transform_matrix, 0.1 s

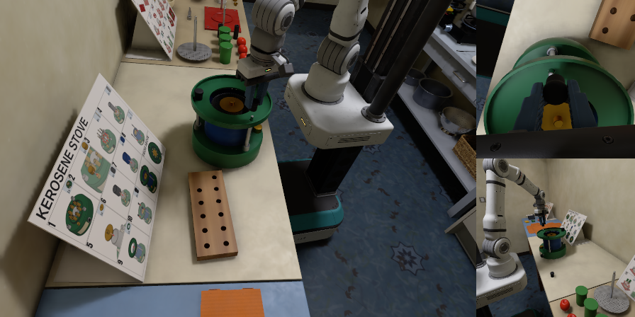R 432 246 248, 1 0 -100, 94 34 1, 24. Base. Camera 683 846 722, -25 -63 -73, -96 23 13
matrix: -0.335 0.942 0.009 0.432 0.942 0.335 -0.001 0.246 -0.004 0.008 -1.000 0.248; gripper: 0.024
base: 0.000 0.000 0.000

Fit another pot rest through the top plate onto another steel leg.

matrix: -0.332 0.943 0.006 0.428 0.943 0.332 0.002 0.244 0.000 0.006 -1.000 0.239; gripper: 0.000
